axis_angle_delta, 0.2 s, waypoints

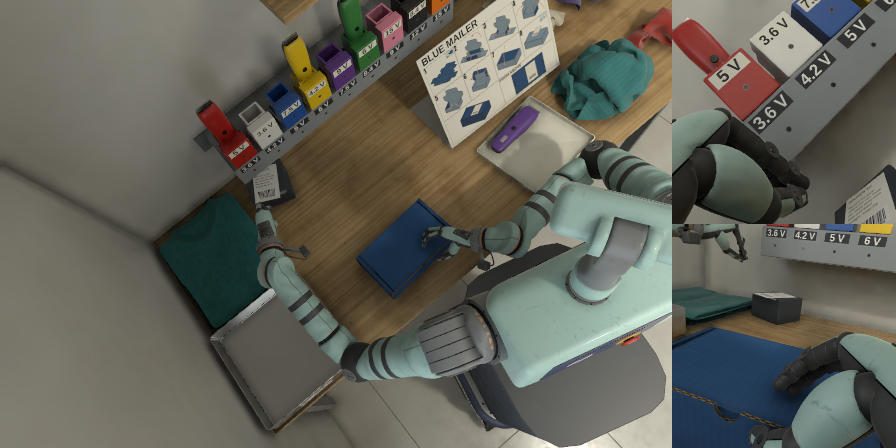R 290 148 81, -4 69 -72, 93 29 23, 35, tips 14 21 103, 18 66 105, 4 72 104. L 562 490 177, 71 -6 -71, -70 6 -71, 0, tips 12 -34 103, 19 -41 105, 3 -41 104. Base. Camera -16 309 1268, 39 3 -92, -39 -90 -19

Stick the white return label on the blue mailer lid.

right position: 0.1 0.0 -0.3; rotation: -0.57 0.79 -0.23 0.5; gripper: 3.5; thumb: 0.0 0.1 0.0; index: 0.0 0.0 0.0; middle: -0.3 -0.1 0.0
left position: 0.0 0.0 0.0; thumb: 0.1 -0.1 0.0; index: -0.1 0.2 -0.1; middle: 0.0 0.0 0.0
base: 0.0 0.0 0.0
